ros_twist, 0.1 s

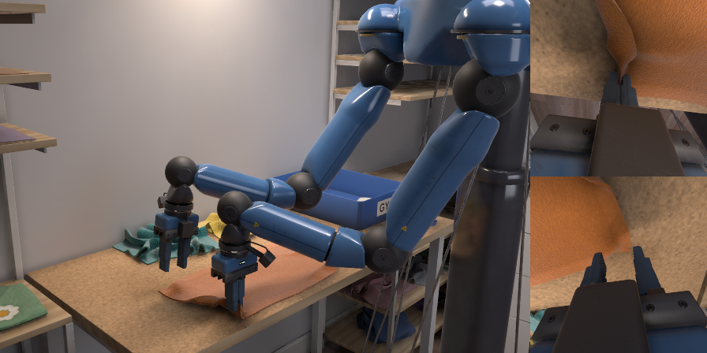R 621 -140 76, 12 7 -99, 86 50 14, 40. L 498 -3 28, 0 0 -100, -87 -50 0, 5. Base. Camera 702 1081 615, -23 -94 -26, -97 24 1

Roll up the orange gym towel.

right_twist: {linear: {x: 0.000, y: 0.000, z: 0.000}, angular: {x: 0.00, y: 0.00, z: 0.00}}
right_gripper: {position: 0.040}
left_twist: {linear: {x: 0.000, y: 0.000, z: 0.000}, angular: {x: 0.00, y: 0.00, z: 0.00}}
left_gripper: {position: 0.000}
cmd_vel: {linear: {x: 0.000, y: 0.000}, angular: {z: 0.00}}
